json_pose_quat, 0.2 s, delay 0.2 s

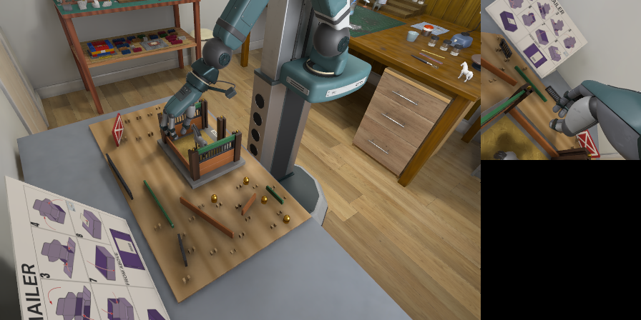R 62 -560 145, -9 -10 -99, 11 -99 9, 13, tips 15 33 124, 24 61 126, 6 61 126. Base. Camera 651 -785 653, -56 43 -70, 56 83 6
{"arm": {"position": [0.062, -0.560, 0.145], "rotation": [0.047, 0.996, 0.051, -0.048], "gripper": 0.013, "thumb": [0.015, 0.033, 0.124], "index": [0.024, 0.061, 0.126], "middle": [0.006, 0.061, 0.126]}, "base": [0.000, 0.000, 0.000]}

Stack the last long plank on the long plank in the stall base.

{"arm": {"position": [0.157, -0.575, 0.173], "rotation": [0.015, 0.990, 0.135, -0.048], "index": [0.024, 0.062, 0.125]}}
